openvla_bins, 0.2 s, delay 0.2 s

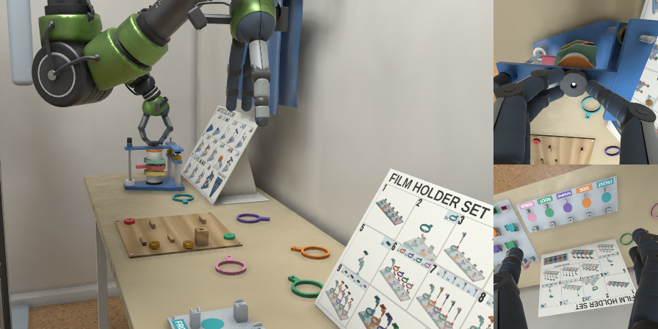R 4 -78 721, -3 97 22, -21 -22 95, 126, tips 0 -75 146, 12 74 147, -12 74 147. L -312 -82 1814, -6 98 21, 94 -2 33, 24, tips 0 20 144, 12 -21 146, -12 -21 146. Base. Camera 481, 3 -98 -22

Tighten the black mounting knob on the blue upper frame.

128 128 128 128 128 128 255 128 128 128 128 128 128 128 128 128 128 128 127 126 209 146 18 128 128 128 128 128 128 128 128 128 128 128 128
